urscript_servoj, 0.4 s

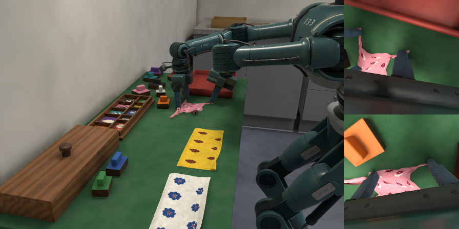R joints 79 9 -88 58 -95 87 54, 544 -37 14, -8 1 -100, -7 -100 0, 104. L joints 82 1 -100 93 62 -83 7, 425 -80 15, 34 1 -94, -94 -1 -34, 0. Torso joints 312. Base. Camera 275 1178 490, 23 -89 -40, -97 -25 0
servoj([1.3863, 0.1504, -1.5417, 1.0194, -1.6625, 1.5201, 0.9421]) # right
rq_move(14) # right
servoj([1.4352, 0.0096, -1.7421, 1.6244, 1.0816, -1.4545, 0.1274]) # left
rq_move(255) # left
set_torso([0.312])
set_base([0.000, 0.000, 0.0000])

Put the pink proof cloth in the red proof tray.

servoj([1.3791, 0.1482, -1.5425, 1.0100, -1.6614, 1.5135, 0.9342]) # right
servoj([1.4205, -0.0302, -1.7392, 1.5463, 1.0811, -1.4277, 0.0935]) # left
rq_move(247) # left
set_base([0.000, 0.000, -0.0001])
